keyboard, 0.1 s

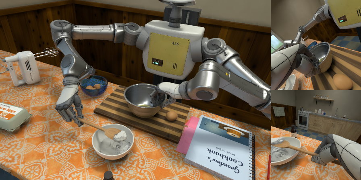R -186 502 520, 37 89 -27, -39 -12 -91, 0, tips 17 42 135, 18 53 135, 7 48 68, -11 47 60. L 132 469 620, -21 96 18, 74 28 -61, 1, tips 17 -39 134, 25 -56 136, 7 -57 135, -11 -61 131. Camera 579, 3 55 84, 100 -6 0

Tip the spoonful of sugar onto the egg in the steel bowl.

L> x1
